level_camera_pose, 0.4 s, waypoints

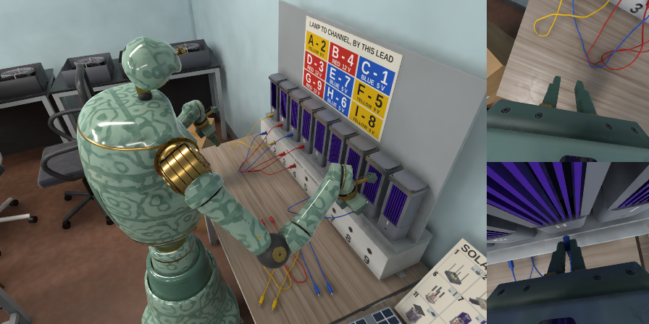R 334 802 717, 44 88 18, 38 0 -93, 11. L -180 825 1188, 32 93 20, 53 0 -85, 28. Base. Camera 981, -4 63 78, 100 6 0
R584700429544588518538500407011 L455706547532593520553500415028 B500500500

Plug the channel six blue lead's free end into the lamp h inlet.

R587700430544588518538500407006
